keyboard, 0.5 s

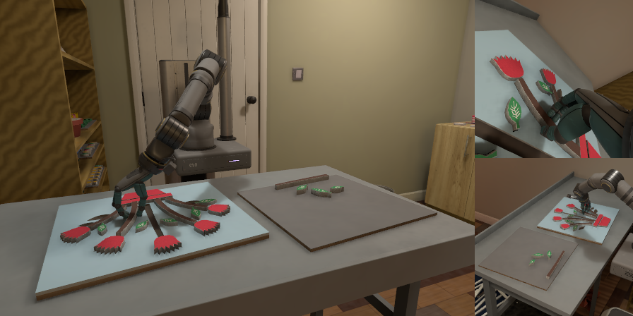R -258 297 661, -1 100 1, -98 -1 -22, 17, tips 13 24 105, 18 54 105, 4 54 105. Base. Camera 329, 0 24 97, 100 2 0

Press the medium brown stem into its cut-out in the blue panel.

> d8 r11 w1 l1
